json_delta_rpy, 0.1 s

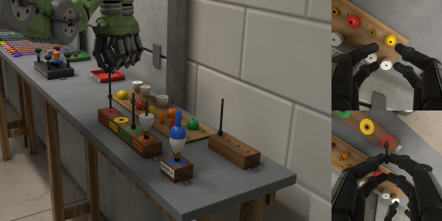R 449 104 158, 0 -1 -100, -61 79 -1, 1, tips 19 -8 147, 18 9 147, -18 6 145, -18 -6 145. L 555 239 128, 0 1 -100, -50 87 1, 25, tips 18 20 147, 18 -21 147, -18 -21 147, -18 20 146. Base. Camera -74 -1001 500, 50 79 -36, 85 -53 2

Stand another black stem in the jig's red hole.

{"right": {"grip": 0.00}}
